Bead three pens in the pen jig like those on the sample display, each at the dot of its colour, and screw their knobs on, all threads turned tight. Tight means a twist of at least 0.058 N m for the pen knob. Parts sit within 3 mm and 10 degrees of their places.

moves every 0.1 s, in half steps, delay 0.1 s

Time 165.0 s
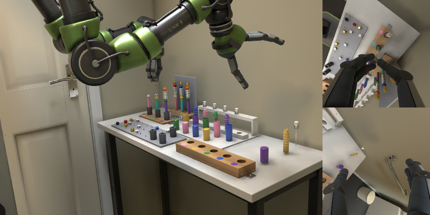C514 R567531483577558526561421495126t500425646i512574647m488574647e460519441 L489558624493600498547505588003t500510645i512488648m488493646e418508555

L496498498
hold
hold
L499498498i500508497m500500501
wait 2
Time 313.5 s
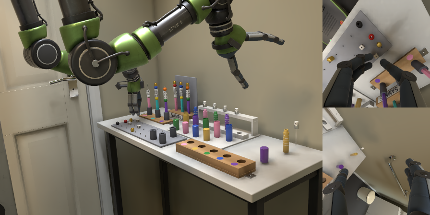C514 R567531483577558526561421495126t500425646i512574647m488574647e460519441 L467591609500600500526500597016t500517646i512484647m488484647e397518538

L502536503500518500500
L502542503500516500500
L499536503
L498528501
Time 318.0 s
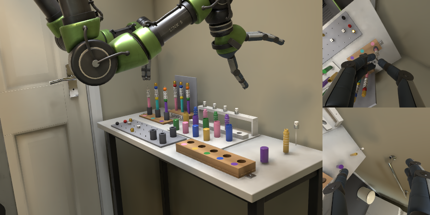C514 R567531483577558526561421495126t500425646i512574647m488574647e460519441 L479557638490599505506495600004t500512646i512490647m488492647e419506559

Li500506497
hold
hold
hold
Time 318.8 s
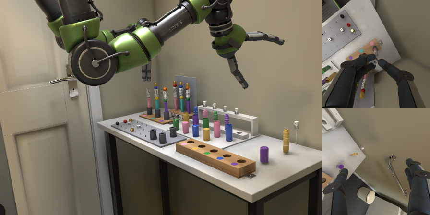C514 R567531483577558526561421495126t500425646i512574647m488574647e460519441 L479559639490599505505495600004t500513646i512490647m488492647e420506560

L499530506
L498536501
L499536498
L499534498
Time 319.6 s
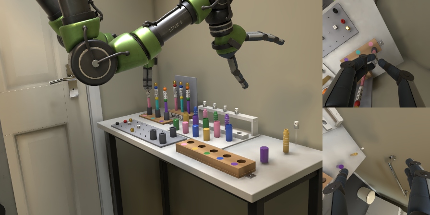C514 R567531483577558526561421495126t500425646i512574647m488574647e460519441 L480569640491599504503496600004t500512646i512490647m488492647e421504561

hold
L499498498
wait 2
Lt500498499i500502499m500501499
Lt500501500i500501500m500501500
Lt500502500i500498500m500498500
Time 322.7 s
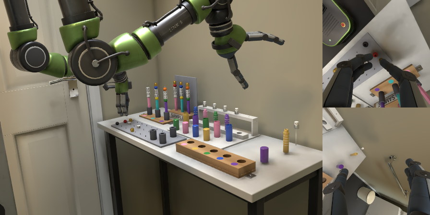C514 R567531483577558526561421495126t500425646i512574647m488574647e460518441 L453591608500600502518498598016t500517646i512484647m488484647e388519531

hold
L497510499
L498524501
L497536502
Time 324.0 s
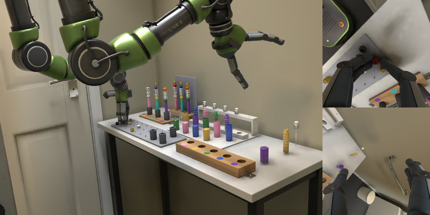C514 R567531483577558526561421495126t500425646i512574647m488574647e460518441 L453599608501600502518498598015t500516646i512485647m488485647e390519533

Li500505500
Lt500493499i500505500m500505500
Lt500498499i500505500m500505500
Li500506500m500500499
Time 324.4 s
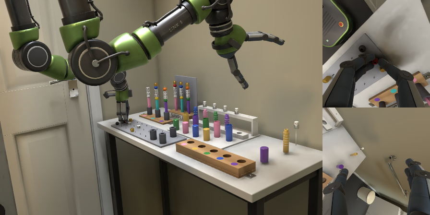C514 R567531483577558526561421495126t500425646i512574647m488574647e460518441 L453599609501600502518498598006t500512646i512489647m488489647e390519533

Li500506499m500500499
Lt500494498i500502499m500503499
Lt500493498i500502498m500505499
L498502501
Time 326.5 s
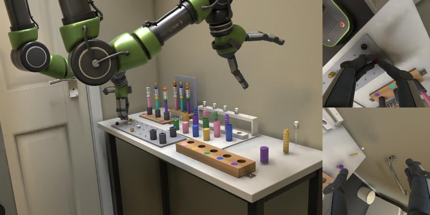C514 R567531483577558526561421495126t500425646i512574647m488574647e460519441 L453594609501600502518498598004t500511646i512490647m488489647e389519532

L547400553
L553400563499500496500
L557400565
L558404567499500496500
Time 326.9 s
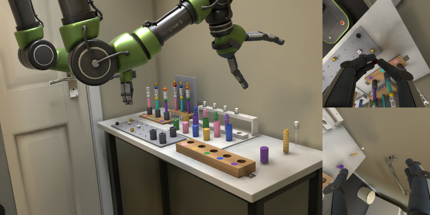C514 R567531483577558526561421495126t500425646i512574647m488574647e460518441 L460578617502600501518498598004t500511646i512490647m488489647e395518538

L561408570499500496500
L563420574
L563436574501500497500
L552456561501500497500
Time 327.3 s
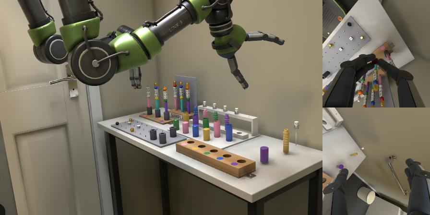C514 R567531483577558526561421495126t500425646i512574647m488574647e460519441 L472562630504600501518498598004t500511646i512490647m488489647e407513551

L540474546
L525488527
L514494515
hold
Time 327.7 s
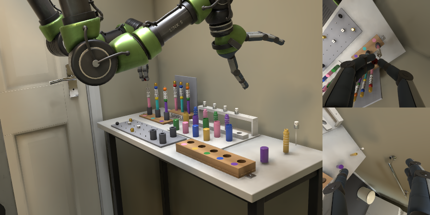C514 R567531483577558526561421495126t500425646i512574647m488574647e460519441 L478558637505600501518498598004t500511646i512490646m488489647e412510557

hold
hold
hold
L498506504503500498500
L498512508504500495500
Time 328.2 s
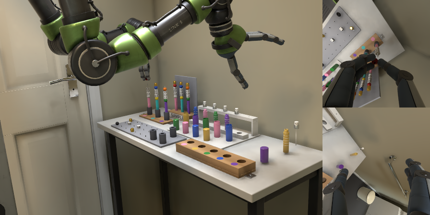C514 R567531483577558526561421495126t500425646i512574647m488574647e460519441 L479558638505600501518498598004t500511646i512490646m488489647e413509558

L499520510504500495500
L498520508504500495500
L501524504
L498524501
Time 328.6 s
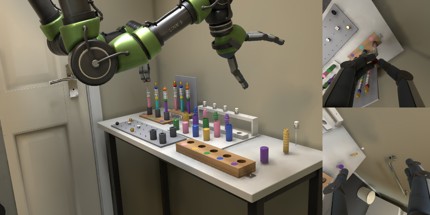C514 R567531483577558526561421495126t500425646i512574647m488574647e460519441 L479560639507600503517496598004t500511646i512490646m488489647e412509557

L500524500
L499522498
L499516498
L499510498
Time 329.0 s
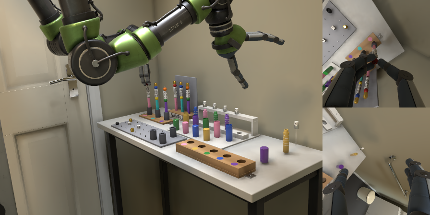C514 R567531483577558526561421495126t500425646i512574647m488574647e460519441 L479565640508600504517495598004t500511646i512490646m488489647e412510557

hold
hold
hold
hold
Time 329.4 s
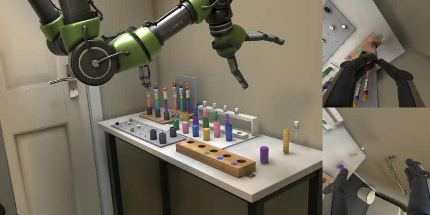C514 R567531483577558526561421495126t500425646i512574647m488574647e460519441 L479566640508600504517495598004t500511646i512490647m488489647e412510557

Lt500496498i500503499m500503498
Lt500500499i500499500m500500499
Lt500504500i500495500m500496500
Lt500505500i500494500m500495500
Lt500505500i500494500m500495500
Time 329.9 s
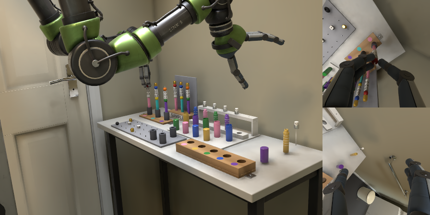C514 R567531483577558526561421495126t500425646i512574647m488574647e460519441 L479566640508600504517495598011t500514646i512487646m488487647e412510557

Li500497500m500497500
Lm500499500
hold
L496488498
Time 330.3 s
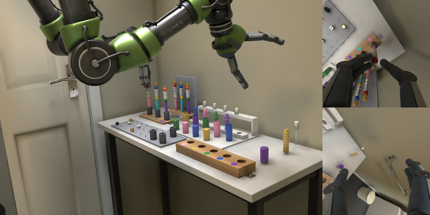C514 R567531483577558526561421495126t500425646i512574647m488574647e460519441 L479566640508600504517495598017t500517646i512484647m488484647e412510557

L493472493
L480464473500492500500
L457472442498478501500
L438500416496460505500
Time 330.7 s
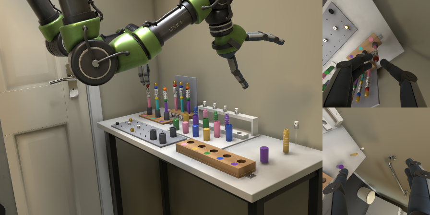C514 R567531483577558526561421495126t500425646i512574647m488574647e460519441 L478562638508600504516495599017t500517646i512484647m488484647e411510556

L429532406494446506500
L433564410494436506500
L441590421494430506500
L450606435494430506500
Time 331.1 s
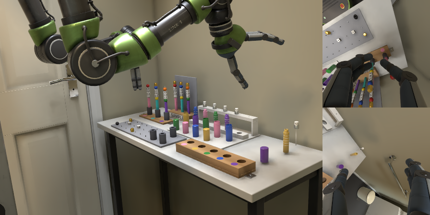C514 R567531483577558526561421495126t500425646i512574647m488574647e460519441 L466570622504600503481498598017t500517646i512484647m488484647e403516545

L457614445494434506500
L466602455493446504500
L474578467495462503500
L483550478498478501500
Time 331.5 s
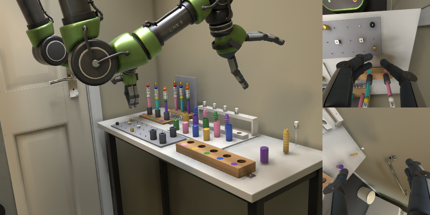C514 R567531483577558526561421495126t500425646i512574647m488574647e460519441 L460587614501600500451500587017t500517646i512484647m488484647e403516543

L488528486498488501500
L495514492
hold
hold
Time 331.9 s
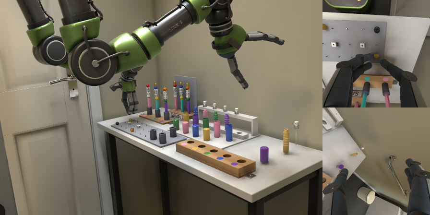C514 R567531483577558526561421495126t500425646i512574647m488574647e460519441 L459591612500600500446500584017t500517646i512484647m488484647e403516543

L499500498
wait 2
L496510501
L494522502
L494536502
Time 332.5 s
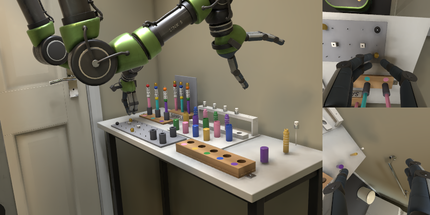C514 R567531483577558526561421495126t500425646i512574647m488574647e460519441 L459592612500600500446500584017t500517646i512484647m488484647e404516544

L497540502
L498538501
L497528499
L497516499
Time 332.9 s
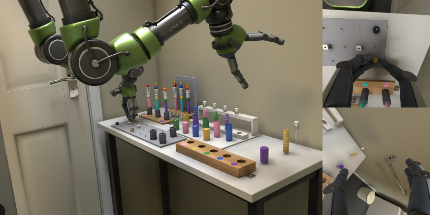C514 R567531483577558526561421495126t500425646i512574647m488574647e460519441 L458597613500600499446500584017t500517646i512484647m488484647e405515545

hold
hold
hold
Lt500496500i500504500m500504500
Lt500495500i500505500m500505500
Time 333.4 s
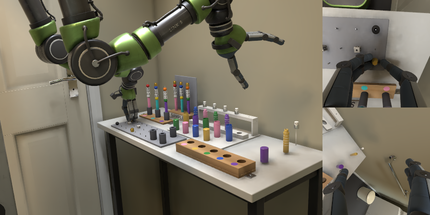C514 R567531483577558526561421495126t500425646i512574647m488574647e460519441 L458599613500600500446500584017t500517646i512484647m488484647e405515545

Lt500495500i500505500m500505500
Lt500495500i500505500m500505500
Lt500495500i500505500m500505500
Lt500499500i500505500m500501500
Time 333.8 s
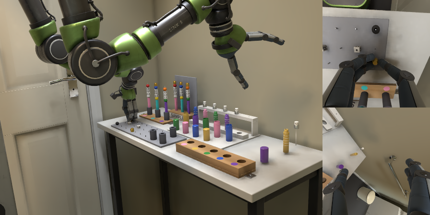C514 R567531483577558526561421495126t500425646i512574647m488574647e460519441 L458599613500600500446500584006t500512646i512489647m488489647e405515545

L499500498i500506500
Lt500496499i500502499m500504499
Lt500492497i500503498m500507498
hold
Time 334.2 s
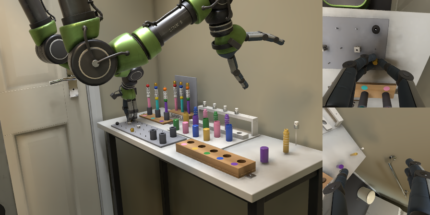C514 R567531483577558526561421495126t500425646i512574647m488574647e460519441 L458599613500600500446500584004t500512646i512492647m488490647e405515545

Lt500492497i500504498
Lm500506497
hold
L499498498
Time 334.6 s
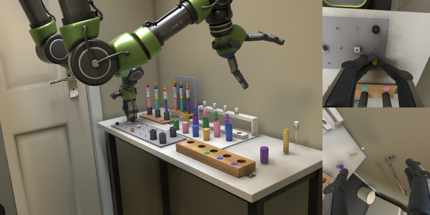C514 R567531483577558526561421495126t500425646i512574647m488574647e460519441 L458599613500600500446500584002t500510646i512491647m488490647e405515545

L499496498
L499492498
L498490501
hold
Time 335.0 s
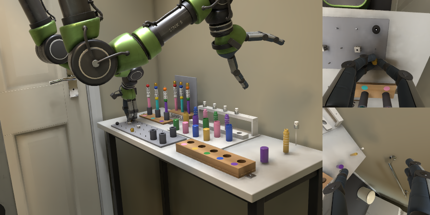C514 R567531483577558526561421495126t500425646i512574647m488574647e460519441 L458599612500600500446500584002t500510646i512491647m488490647e405515545

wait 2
L499498498
hold
L499488498
L500468500500498500500
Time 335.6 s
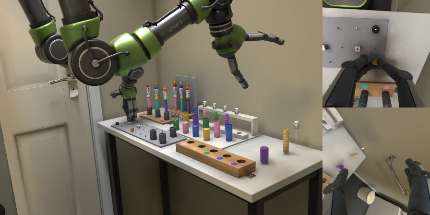C514 R567531483577558526561421495126t500425646i512574647m488574647e460519441 L458598613500600500446500584002t500510646i512491647m488490647e405515545

L502436503500492500500
L505404508500482500500
L508380512499472498500
L512366514497462499500
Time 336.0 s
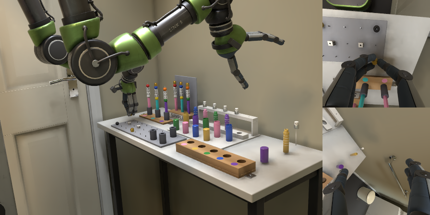C514 R567531483577558526561421495126t500425646i512574647m488574647e460519441 L459590613500600500443500582002t500510646i512491647m488490647e404515544

L516362521497456499500
L524362530497452499500
L538378547497452499500
L557400568494452499500
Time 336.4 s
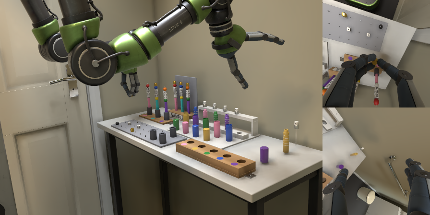C514 R567531483577558526561421495126t500425646i512574647m488574647e460519441 L462566617501600499424502565002t500510646i512491647m488490647e411512551

L572432584494454499500
L580462596497458499500
L572488587498466501500
L553506566500476500500
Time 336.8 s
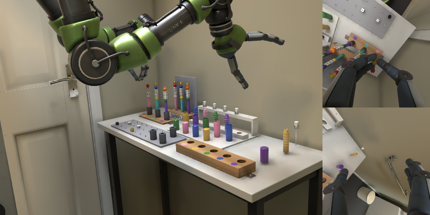C514 R567531483577558526561421495126t500425646i512574647m488574647e460519441 L472556629502600497411503545002t500510646i512491647m488490647e423502564

L532512538499486498500
L516512521501492497500
hold
hold
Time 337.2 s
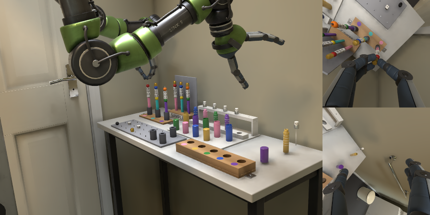C514 R567531483577558526561421495126t500425646i512574647m488574647e460519441 L480557638503600497406504535002t500510646i512491647m488490647e433490574

L500500500500500500500
hold
Li500505498
hold
